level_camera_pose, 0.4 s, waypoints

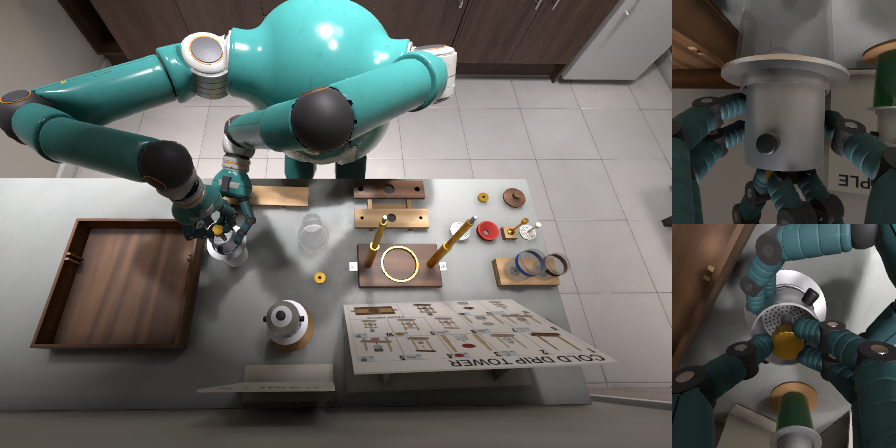R -247 642 276, -1 100 -1, 78 1 62, 15, tips 0 -16 144, 12 14 146, -12 17 146. L -244 687 282, -20 49 -85, 97 0 -23, 51, tips 0 35 146, 12 -33 146, -12 -33 146. Base. Camera 812, 2 91 41, 100 -2 0
R438660319499600499578501562015t500500500i500500500m500500500 L439672320480549415597500477051t500500500i500500500m500500500 B500500500

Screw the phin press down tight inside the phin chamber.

R438660319499600499598501481000t500521490i500482493m500482493 L439672321482550415598499479036t500476494i500519495m500518495 B500501500
